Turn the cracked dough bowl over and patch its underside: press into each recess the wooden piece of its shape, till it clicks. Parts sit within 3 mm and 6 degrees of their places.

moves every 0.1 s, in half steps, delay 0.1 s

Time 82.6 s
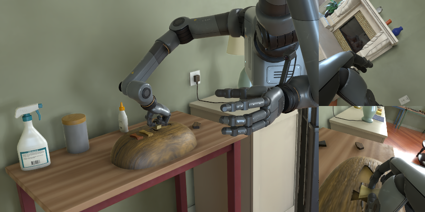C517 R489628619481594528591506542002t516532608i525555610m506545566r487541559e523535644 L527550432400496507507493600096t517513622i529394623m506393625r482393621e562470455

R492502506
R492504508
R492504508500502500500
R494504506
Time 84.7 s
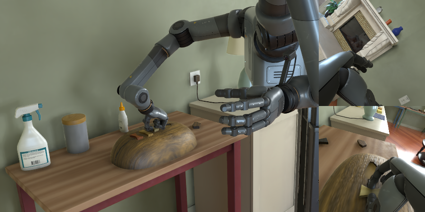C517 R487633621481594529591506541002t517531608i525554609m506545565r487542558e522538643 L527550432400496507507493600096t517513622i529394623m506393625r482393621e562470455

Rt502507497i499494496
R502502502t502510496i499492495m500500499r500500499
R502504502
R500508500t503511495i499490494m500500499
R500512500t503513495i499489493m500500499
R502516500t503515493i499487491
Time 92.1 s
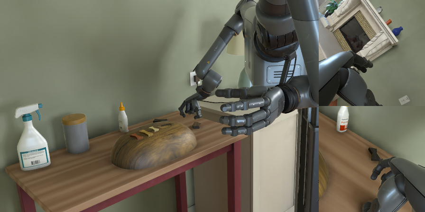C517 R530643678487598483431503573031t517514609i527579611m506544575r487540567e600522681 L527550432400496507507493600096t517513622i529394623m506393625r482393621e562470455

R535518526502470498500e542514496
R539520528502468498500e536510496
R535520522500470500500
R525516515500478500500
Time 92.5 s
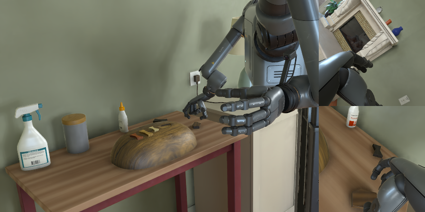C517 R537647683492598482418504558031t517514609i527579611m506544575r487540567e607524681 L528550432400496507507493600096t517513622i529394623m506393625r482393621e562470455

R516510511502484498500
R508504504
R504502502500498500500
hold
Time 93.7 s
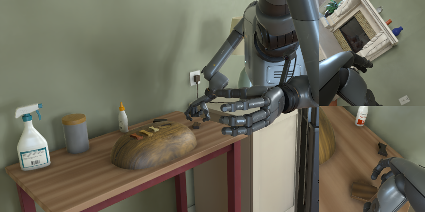C517 R538649683494598482413504549031t517514609i527579610m506544575r487540567e608526681 L527550432400496507507493600096t517513622i529394623m506393625r482393621e562470455

R494504492e504510500
R494506492e504512500
R496508494e502512500
R496510498e502512500
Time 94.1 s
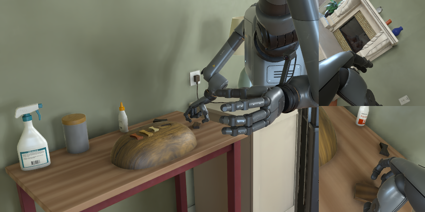C517 R537651681494598482414504550031t517514609i527579610m506544575r487540567e609529681 L527550432400496507507493600096t517513622i529394623m506393625r482393621e562470455

R498512500e504516500
R500512500e504516500
R500510500e506514498
R500510498e504514498
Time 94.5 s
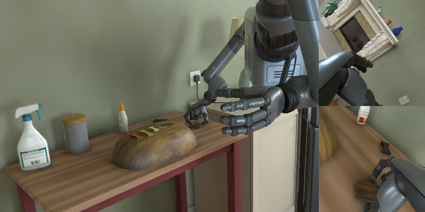C517 R537653681494598481414504550031t517514609i527579610m506544575r487540567e610532680 L527550432400496507507493600096t517513622i529394623m506393625r482393621e562470455

R500510500e504516498
R500510500e506514498
R500508500e506512498
R500508500e504512498
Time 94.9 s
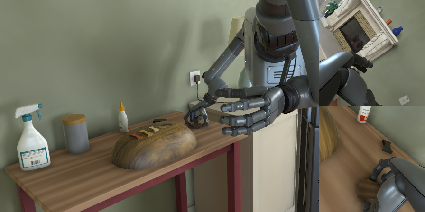C517 R537655681494598481414504550031t517514609i527579610m506544575r487540567e611535680 L527550432400496507507493600096t517513622i529394623m506393625r482393621e562470455

R502510502e504512498
R500500500e500500500
R502498500i500501501e496492502
Ri500500501e494494502
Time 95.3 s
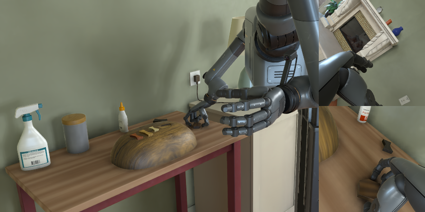C517 R537655681494598482414504550032t517514609i527579610m506544575r487540567e611535680 L528550432400496507507493600096t517513622i529394623m506393625r482393621e562470455

hold
hold
hold
R502498500
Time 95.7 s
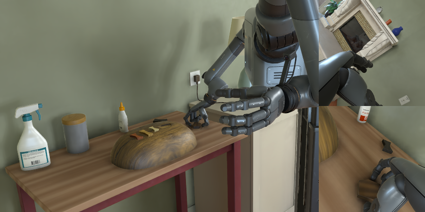C517 R537655681494598482414504550031t517514609i527579610m506544575r487540567e610535680 L528550432400496507507493600096t517513622i529394623m506393625r482393621e562470455

R500494500t500503499i500497499e500494500
Rt500505498i500495498e504494500
hold
Rt500505499i500496499
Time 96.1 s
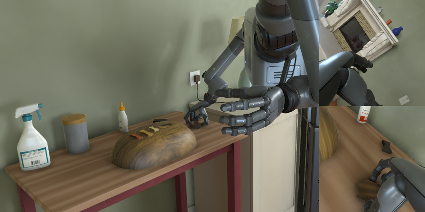C517 R537655681494598482414504550025t517518608i527575609m506544575r487540567e611534680 L527550432400496507507493600096t517513622i529394623m506393625r482393621e562470455

Rt500504500i500495500
hold
Rt500502500i500495500
Rt500500499i500499500
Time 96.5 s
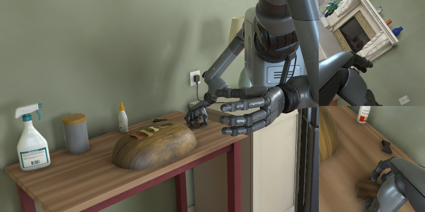C517 R537654681494598482414504550020t517521608i526571609m506544575r487540567e611534680 L527550432400496507507493600096t517513622i529394623m506393625r482393621e562470455

Rt500503499i500497498m500500497r500500498
Rt501505499i500495498r500500497
Rm500500497r500500497
Rt501507499i500493499m500500497r500500497
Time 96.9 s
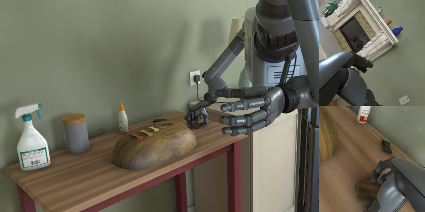C517 R537654681494598482414504550019t517521607i526570608m506544572r487540564e611534680 L527550432400496507507493600096t517513622i529394623m506393625r482393621e562470455

Rm500500497r500500497
Rm500500497r500500497
Ri500493497m500500497r500500497
R500498500
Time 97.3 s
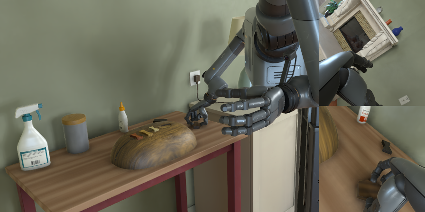C517 R537654681494598482414504550019t517522608i526570609m506544568r487540560e611534680 L527550432400496507507493600096t517513622i529394623m506393625r482393621e562470455

R500486500m500500497r500501497e506490500
R496470494500504500500e514482497 Le500498500
R485452475498514500500e530490493
R474440457498524500500t501507498m500501498r500501499e547502488
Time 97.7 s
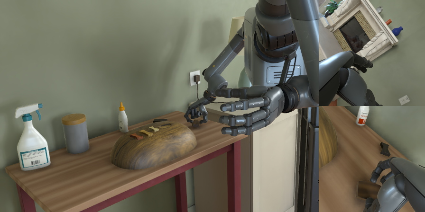C517 R535648679493598481416505554019t517521608i526569609m506544565r487541557e614531679 L527550432400496507507493600096t517513622i529394623m506393625r482393621e562470455

R467432444500532500500e551522482
R461428440502536500500e541534484
R459432438500536500500
R457442434500536500500
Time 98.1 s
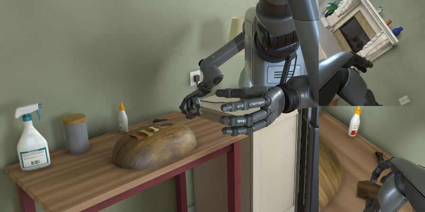C517 R527634666489598484432504573019t517521608i526569609m506545564r487542557e622538676 L528550432400496507507493600096t517513622i529394623m506393625r482393621e562470455

R453454430500536498500e466564504
R451466426500536498500e442578505
R451482424500538498500e430602495
R450494422500536500500
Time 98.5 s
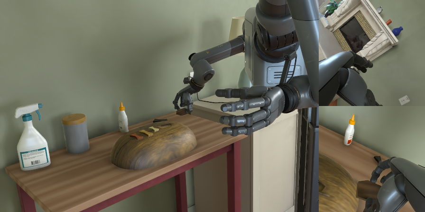C517 R517626651485598487455505589019t517521608i526569609m506545564r487542557e612555676 L527550432400496507507493600096t517513622i529394623m506393625r482393621e562470455

R451502424500532500500e405596478
R457508430500528498500e397568479
R466508446500522498500e413538486
R476504465500514500500e438516491
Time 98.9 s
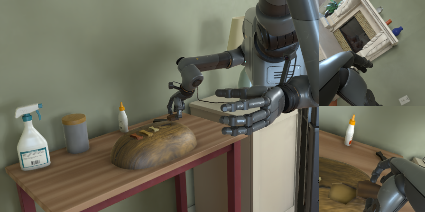C517 R507627636483598491475505597019t517521608i526569609m506545564r487542557e592571672 L527550432400496507507493600096t517513622i529394623m506393625r482393621e562470455

R489502483e468504497
R498500496500502500500
hold
hold
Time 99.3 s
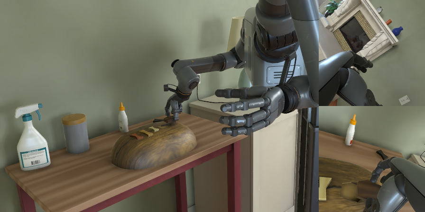C517 R506628634482598492478504598019t517521608i526569609m506545564r487542557e588572671 L528550432400496507507493600096t517513622i529394623m506393625r482393621e562470455

R500502500
R496502498498498500500
R492502498496498500500e490490506
R490502498496498500500e484486507
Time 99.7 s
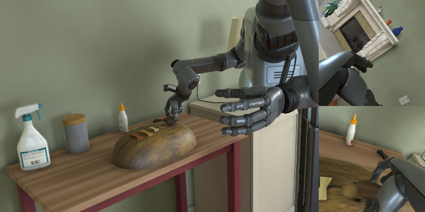C517 R505628634482598490477506597019t517521608i526569609m506545564r487542557e587571672 L527550432400496507507493600096t517513622i529394623m506393625r482393621e562470455

R490502498e484488507
R490502498496498498500e486490505
R490502496e486488505
R490502496496498500500e488488503
